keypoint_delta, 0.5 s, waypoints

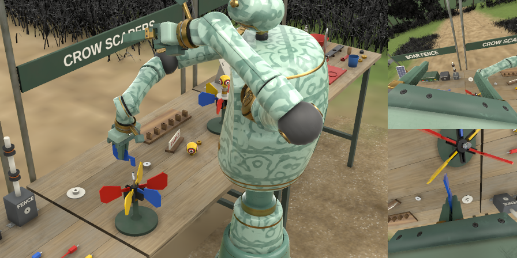R -244 1003 1528, -15 98 13, -61 1 -80, 3. L -124 485 1251, -83 32 46, 56 42 71, 110. Base. Camera 1221, 0 51 86, 100 0 0

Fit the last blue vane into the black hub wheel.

R498529467496501495501500502 L500500500500500500500500500 B500500500
